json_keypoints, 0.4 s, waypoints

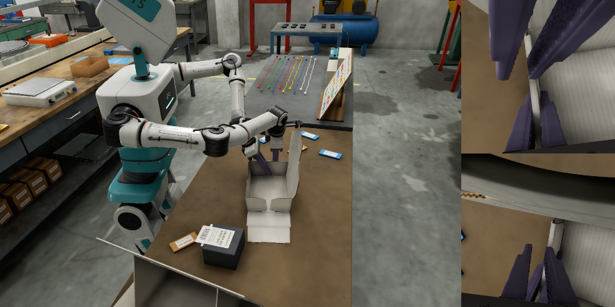R 548 93 901, -1 38 -93, 2 -93 -38, 20. L 519 84 824, 48 1 -87, 2 -100 0, 8. Base. Camera 539 -1128 1700, -13 83 -54, 99 12 -5
{"right": {"points": [549.2, 47.5, 1012.3, 547.4, 111.1, 908.6, 548.3, 74.3, 893.6]}, "left": {"points": [460.6, 82.4, 929.1, 519.0, 69.8, 824.1, 518.4, 98.1, 824.2]}, "base": [0.0, 0.0, 0.000]}

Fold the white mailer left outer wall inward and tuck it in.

{"right": {"points": [547.5, 48.6, 1013.3, 545.7, 112.2, 909.7, 546.6, 75.4, 894.7]}, "left": {"points": [461.4, 82.6, 927.6, 519.0, 72.4, 822.1, 518.4, 96.5, 822.2]}, "base": [0.1, -0.1, 0.000]}
